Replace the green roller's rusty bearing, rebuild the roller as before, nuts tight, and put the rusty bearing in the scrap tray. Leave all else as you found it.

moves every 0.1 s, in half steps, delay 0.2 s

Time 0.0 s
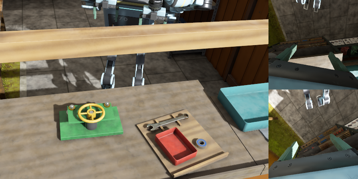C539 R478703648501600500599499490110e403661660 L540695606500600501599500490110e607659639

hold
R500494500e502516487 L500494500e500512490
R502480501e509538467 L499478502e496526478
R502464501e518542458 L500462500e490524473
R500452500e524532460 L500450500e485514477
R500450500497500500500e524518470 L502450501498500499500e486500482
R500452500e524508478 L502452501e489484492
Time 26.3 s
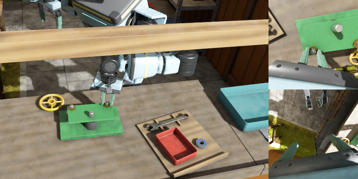C539 R416685586501600500578499437110e359666626 L491726495500600500404500528027e567672509

L500500500500616500500e501498498
L500500500500618500500
L500500500498618499500
L500500500498618499500
L500500500500618500500e498498499
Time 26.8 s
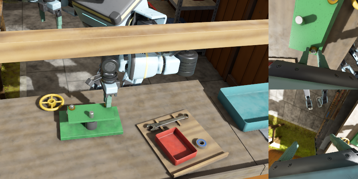C539 R416685586501600500578499437110e359666626 L491726495500600500480500598027e567673509

L500500500500618500500
L500500500500618500500
L500500500498616499500e498500499
L500500500498618499500
L500500500498618499500
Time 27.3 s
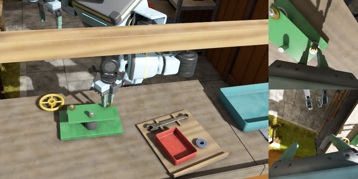C539 R416685586501600500578499437110e359666626 L491726495500600500578500563027e567673509

L500500500500618500500e500500500
Re501508496 L500500500500616500500
L500500500498608499500
L500500500498568499500
L500500500500524500500
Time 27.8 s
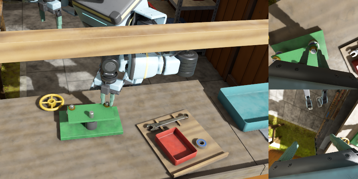C539 R416685586501600500578499437110e359666625 L491726495500600500592500460027e567673509

hold
L500500500500500500500
L500500500500500500473
hold
hold
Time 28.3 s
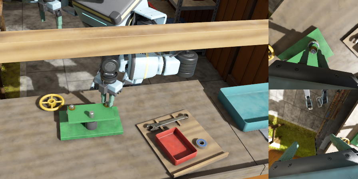C539 R416685586501600500578499437110e360667625 L491726495500600500582500442026e567674509

L500500500
L500500500500492500500
L500500500500452500500
L500500500500408500500e498494499
L500500500502386501500
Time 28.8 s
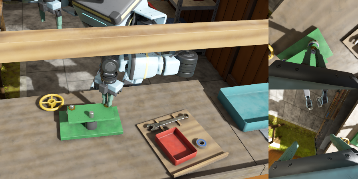C539 R416685586501600500578499437110e360667625 L491726495500600500585500448016e567674509

L500500500502382501500
L500500500502384501500
L500500500502384501500e498494499
L500500500502382501500
L500500500502382501500
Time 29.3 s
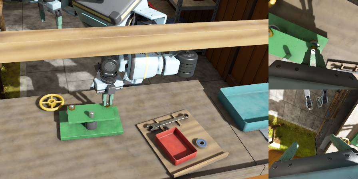C539 R416685586501600500578499437110e360667625 L491726495500600500588500547016e567674509

L500500500502382501500
L500500500500382500500e501494498
L498500499500382500500
L498500499500382500500
L498500499500382500500
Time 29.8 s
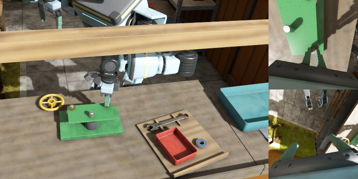C539 R416685586501600500578499437110e360667625 L491726495500600500498500600016e567673509

L498500499499382502500e501496498
L498500499500382503500
L498500499500382503500
L498500499502382501500e501498498
L498500499500382500500
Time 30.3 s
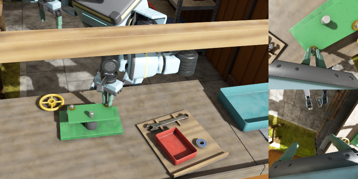C539 R416685586501600500578499437110e360667625 L491725495500600500411500545016e567672509

L500500497500384500500
L501498498502382501500e503496500
L501498498502382501500
L500498500500384500500
Re500498500 L500498500500382500500e500494500
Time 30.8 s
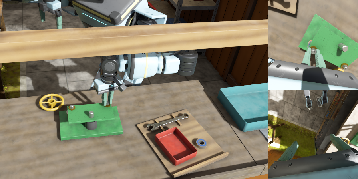C539 R416685586501600500578499437110e360667625 L491725495500600501419501442016e567672509

L500500500500392500500
L501500498500432500500
L501500498500474500500
hold
hold
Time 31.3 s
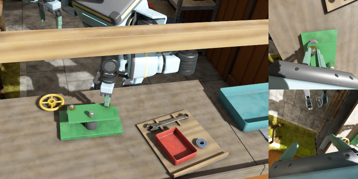C539 R416685586501600500578499437110e359666625 L491725495500600500490500400016e567671509

L500500500500500500511
hold
hold
hold
L500500500500508500500
L500500500500548500500
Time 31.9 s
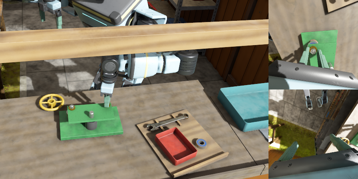C539 R416685586501600500578499437110e359666625 L491725495500600500491500400027e567671509

L500500500498592499500
L500500500498612499500e501500498
L500500500500618500500
L500500500500618500500
L500500500500618500500e500498500
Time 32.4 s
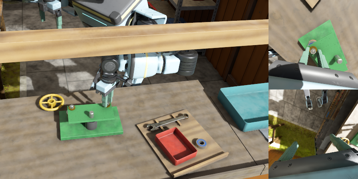C539 R416685586501600500578499437110e359666625 L491725495500600500439500421027e567672509

L500500500498618499500
L500500500498618499500
L500502500498618499500
L500498500500618500500e501500498
L500500500500618500500
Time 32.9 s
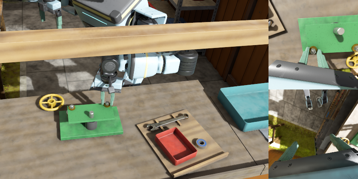C539 R416685586501600500578499437110e359666626 L491725495501600500402500518027e567672509

L500500500500618500500
L500500500498618499500e501498498
L500500500498616499500
L500498500500616500500
L500500500500616500500
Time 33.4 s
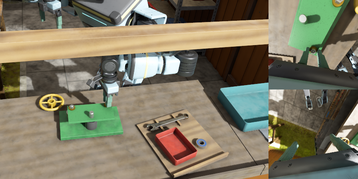C539 R416685586501600500578499437110e359666625 L491725495500600500471500596027e567673509

L500502500498618499500e503498500
L500500500498618499500
L500498500500618500500
L500500500501616498500
L501500498498618499500e498498499
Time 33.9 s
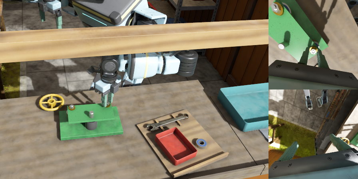C539 R416685586501600500578499437110e359666625 L491725495500600500571500570027e567673509

L500502500498618499500
L500500500500616500500
L500500500500610500500
L500500500500568500500
L500500500498524499500
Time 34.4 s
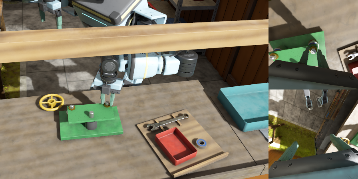C539 R416685586501600500578499437110e359666625 L491725495500600500595500469027e567674509

hold
L500500500500500500500
hold
L500500500500500500473
hold
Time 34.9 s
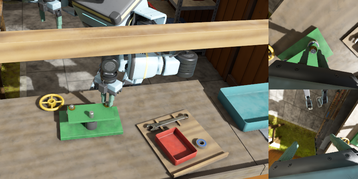C539 R416685586501600500578499437110e359666625 L491725495500600500581500442027e567674509

hold
hold
L500500500500492500500e500492500
L500500500500452500500e502492501
L500500500502408501500
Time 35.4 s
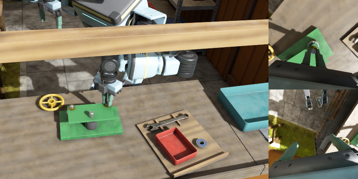C539 R416685586501600500578499437110e359666625 L491725495500600500581500442016e567674509

L500500500502386501500
L500500500502384501500
L500500500502382501500e500496500
L500500500502384501500
L500500500500384500500
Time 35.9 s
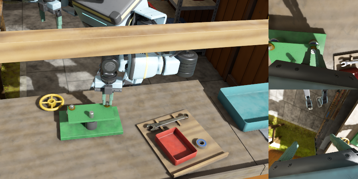C539 R416685586501600500578499437110e359666625 L491725495500600500599500517016e567674509

L500500500500382500500e500496500
L500500500500382500500
L498500499499382502500
L498500499500382503500e501496498
L498500499500382503500
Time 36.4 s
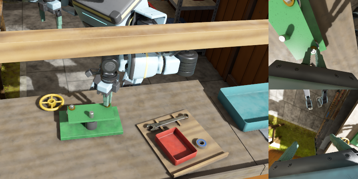C539 R416685586501600500578499437110e359666626 L491725495501600500531500595016e567673509

L498500499500384500500
L498500499500382500500
L498500499502382501500e503496500
L498500499500382503500
L498500499500384500500
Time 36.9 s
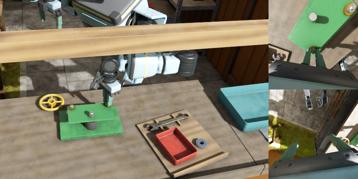C539 R416685586501600500578499437110e359666625 L491725495501600500430500572016e567673509

L498500499500382500500e501498498
L500500497500382500500
L500500497500382500500
L501500498499382502500e502494501
L501500498499382502500
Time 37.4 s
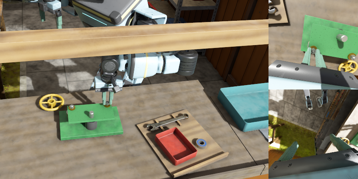C539 R416685586501600500578499437110e359666625 L491725495501600500404501471016e567672509

L501500498502384501500
L501500498502392501500
L500500500500430500500
L500500500500474500500
L500500500500496500500
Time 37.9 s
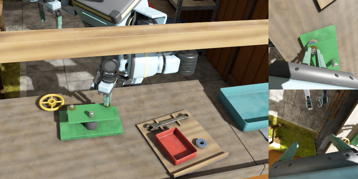C539 R416685586501600500578499437110e359666626 L491725495500600500479500402016e567672509

hold
L501500498500500500511
hold
hold
hold
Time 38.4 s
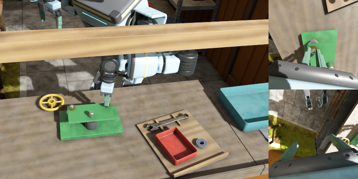C539 R416685586501600500578499437110e359666626 L491725495500600500491500400025e567672509

L499500502500508500500
Re500498500 L499500502500548500500e500494500
L500500500500592500500
L500500500498614499500
L500500500498616499500
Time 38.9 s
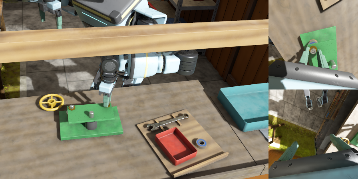C539 R416685586501600500578499437110e359666626 L491725495500600500467500406027e567671509

L500500500500618500500e500498500
Re502508494 L500500500500618500500
L500500500498618499500e501500498
L502502501498618499500
L500496500500618500500
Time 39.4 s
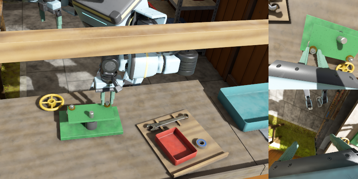C539 R416686586501600500578499437110e359666626 L491725495500600500401500485027e567672509

L500502500500618500500e501500498
L500500500498618499500
L500500500498618499500
L500500500500616500500e501500498
L500500500500616500500
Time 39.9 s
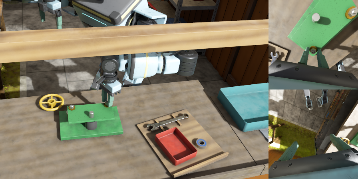C539 R416685586501600500578499437110e360667625 L491725495500600500441500581027e567672509

L500500500498618499500
L500500500498618499500e498502499
L500500500500618500500
L500500500500618500500
L500500500500618500500e498498499
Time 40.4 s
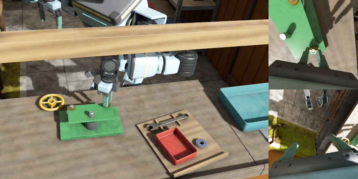C539 R416685586501600500578499437110e360667625 L491725495500600500544500590027e567673509

L500500500498616499500
L500500500498616499500
L500502500498618499500e498500499
L501500498500618500500
L500500500500610500500
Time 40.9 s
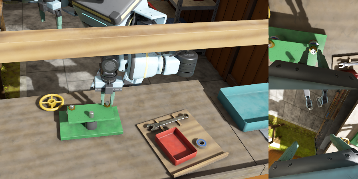C539 R416685586501600500578499437110e360667625 L491725495500600500600500502027e567674509

L500500500500570500500
hold
hold
hold
L500500500500500500473
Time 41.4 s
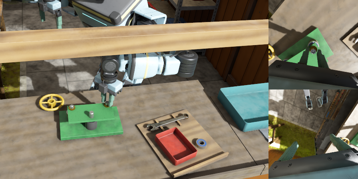C539 R416685586501600500578499437110e360667625 L491725495500600500582500442027e567674509

hold
hold
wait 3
L500500500500474500500
L500500500500428500500e498492499
L500500500500396500500
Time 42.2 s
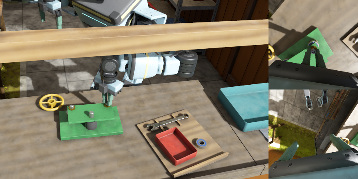C539 R416685586501600500578499437110e360667625 L491725495500600500581500442016e567674509

L500500500500384500500
L500500500502382501500
L500500500502384501500e498496499
L500500500502382501500
L500500500502382501500
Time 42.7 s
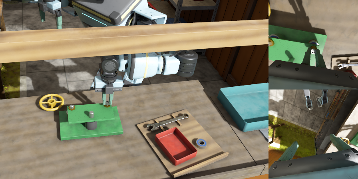C539 R416685586501600500578499437110e360667625 L491725495500600500596500526016e567674509

L500500500502384501500
L500500500500384500500e501494498
L500500500500382500500
L498498499500382500500
L498498499500384500500
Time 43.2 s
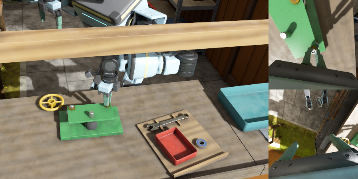C539 R416685586501600500578499437110e360667625 L491725495500600500522500598016e567673509

L498498499500384503500e503496500
L498498499499382502500
L498498499499382502500
L498498499502382501500e503496500
L498498499502382501500
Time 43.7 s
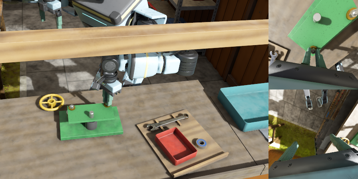C539 R416685586501600500578499437110e360667625 L491725495500600500424500564016e567672509

L500498500500382500500
Re500498500 L500498500500382500500e502496501
L500498500500384500500
L500498500500386500500
L500496500500410500500
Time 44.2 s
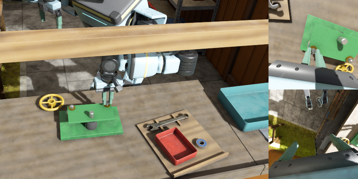C539 R416685586501600500578499437110e359666625 L491725495500600500408500461016e567672509

L500496500500456500500
L500492500
L500490500500498500500
L500492500
hold
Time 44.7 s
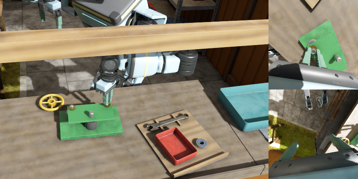C539 R416685586501600500578499437110e359666625 L491723495500600500448500415016e567672509

hold
hold
L497478508500522500500e499486502
L494462518500546500500
L489476529500576500500
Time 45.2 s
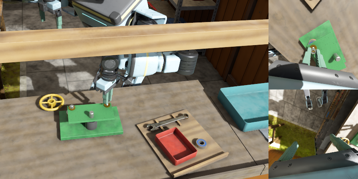C539 R416685586501600500578499437110e359666625 L491722495501600500446500416016e567671509

L487506535500600500500
L486524539500612500500e492504497
L485532541500614500500e491502496
L484534543498616499500
L484536543498616499500
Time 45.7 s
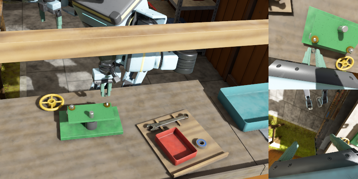C539 R416685586501600500578499437110e359666625 L488721504500600500401500483016e565670508

L485536541500616500500
L485540541500616500500e486510492
L485550541500614500500e481508492
L485560538500606500500
L490566527500578500500
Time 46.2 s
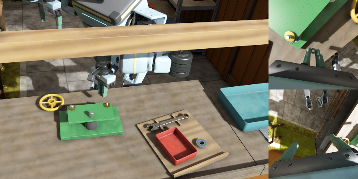C539 R416685586501600500578499437110e359666625 L484731515500600500438500579016e561673506

L494564515500548500500
L498540506500520500500
L500514503500506500500
hold
L500498500
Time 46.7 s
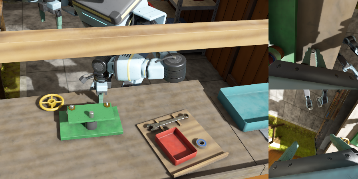C539 R416685586501600500578499437110e359666626 L483745521500600500485500599016e557678504

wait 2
L500502500
L500508500
L500512500
L500512500
L500500500
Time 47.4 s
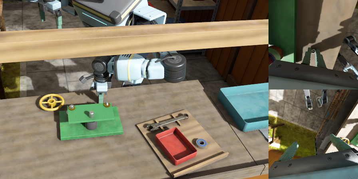C539 R416685586501600500578499437110e359666626 L483746521500600500485500599016e557678504

hold
hold
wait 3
L500500500500500500511
hold
hold
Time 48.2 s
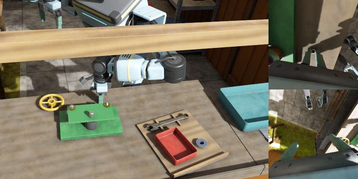C539 R416685586501600500578499437110e359666626 L483746521500600500485500599017e557679504

hold
L496470495500508500500
L491440489499524502500
L479430475499554502500
L471436462498584499500
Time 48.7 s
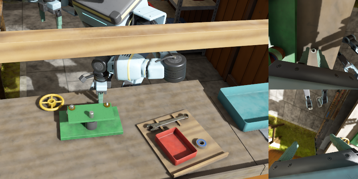C539 R416685586501600500578499437110e359666626 L482742520500600500490500600027e557678504

L464448454498600499500e469478492
L462462453498604499500e469480492
L462470453498606499500e466482493
L462472453498604499500
L462474453498602499500
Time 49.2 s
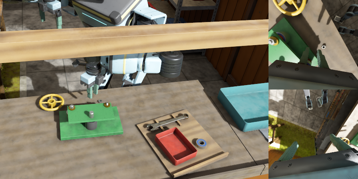C539 R416685586501600500578499437110e359666626 L473728510500600500566500575027e551672503

L464476454498602499500
L464480454498600499500
L464484454498598499500
L464490454498598499500e461494496
L462494453500598500500e458494497
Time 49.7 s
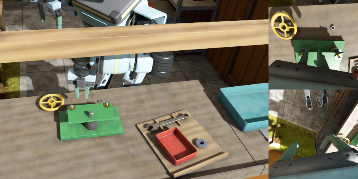C539 R416685586501600500578499437110e359666626 L463722497500600500600500492027e541670501

L469498461500580500500
L478502472497560500500
L489502485497534500500
L496502495
hold
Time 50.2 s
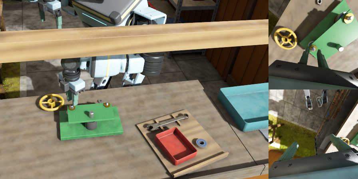C539 R416685586501600500578499437110e359666625 L455721487500600500569500428027e531670501

hold
L498512499500498500500
L498524499500496500500
L500528500500496500500
L500522500500496500500
